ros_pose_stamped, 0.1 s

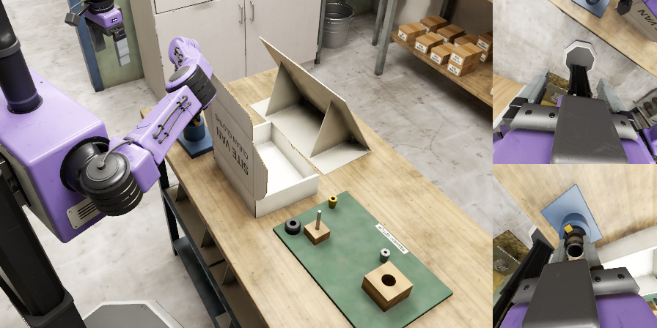R 540 89 124, 0 -1 -100, 81 -58 0, 32. L 335 126 407, 0 0 -100, 0 -100 0, 94. Base. Camera -208 -878 1056, 51 50 -70, 69 -73 -2
right_pose: {position: {x: 0.5399, y: 0.0894, z: 0.1239}, orientation: {x: 0.889, y: 0.457, z: -0.002, w: 0.002}}
right_gripper: {position: 0.0315}
left_pose: {position: {x: 0.3348, y: 0.1258, z: 0.4070}, orientation: {x: -1.000, y: 0.000, z: 0.000, w: 0.000}}
left_gripper: {position: 0.0940}
base: {forward: 0.0000, left: 0.0000, turn_left: 0.000}

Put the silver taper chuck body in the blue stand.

right_pose: {position: {x: 0.5400, y: 0.0909, z: 0.1198}, orientation: {x: 0.889, y: 0.457, z: -0.002, w: 0.002}}
right_gripper: {position: 0.0475}
left_pose: {position: {x: 0.3357, y: 0.1264, z: 0.4068}, orientation: {x: -1.000, y: -0.001, z: 0.000, w: 0.000}}
